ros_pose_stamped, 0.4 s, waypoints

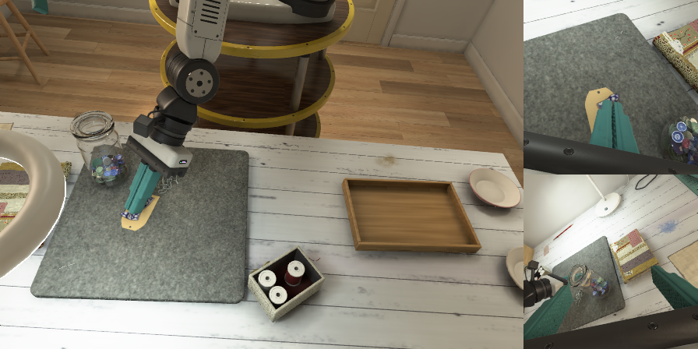R 444 -412 262, 76 21 -61, -3 -93 -36, 110. L 669 -184 30, 47 -38 -80, -63 -78 0, 2. Camera 1044 18 590, -64 4 -76, -3 100 8
right_pose: {position: {x: 0.4441, y: -0.4116, z: 0.2619}, orientation: {x: -0.894, y: 0.091, z: -0.409, w: 0.161}}
right_gripper: {position: 0.1100}
left_pose: {position: {x: 0.6692, y: -0.1844, z: 0.0305}, orientation: {x: 0.893, y: -0.316, z: 0.301, w: 0.109}}
left_gripper: {position: 0.0020}

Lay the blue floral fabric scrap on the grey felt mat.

right_pose: {position: {x: 0.4444, y: -0.4111, z: 0.2618}, orientation: {x: -0.893, y: 0.091, z: -0.410, w: 0.160}}
left_pose: {position: {x: 0.6675, y: -0.1823, z: 0.0496}, orientation: {x: 0.893, y: -0.317, z: 0.302, w: 0.107}}
left_gripper: {position: 0.0051}
